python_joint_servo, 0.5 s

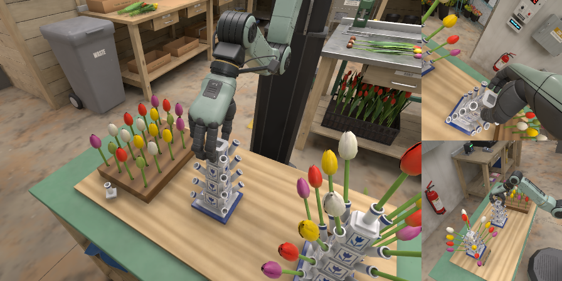R joints 7 16 110 1 -89 0, 646 -51 1053, -1 1 -100, 99 -13 -1, 57, tips 20 18 149, 31 94 150, 8 93 150, -13 49 80. Torso joints 785. Camera 1029 113 1431, -68 -32 -66, -41 91 -2
arm.servo_j([0.129, 0.271, 1.913, 0.011, -1.546, 0.006])
arm.gripper.move(0.057)
arm.move_thumb(0.020, 0.018, 0.149)
arm.move_index(0.031, 0.094, 0.150)
arm.move_middle(0.008, 0.093, 0.150)
arm.move_ring(-0.013, 0.049, 0.080)
torso.move(0.785)

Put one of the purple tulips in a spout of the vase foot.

arm.servo_j([0.181, 0.221, 2.057, 0.022, -1.565, -0.007])
arm.gripper.move(0.047)
arm.move_thumb(0.020, 0.024, 0.148)
arm.move_index(0.031, 0.088, 0.150)
arm.move_middle(0.008, 0.087, 0.150)
arm.move_ring(-0.013, 0.048, 0.079)
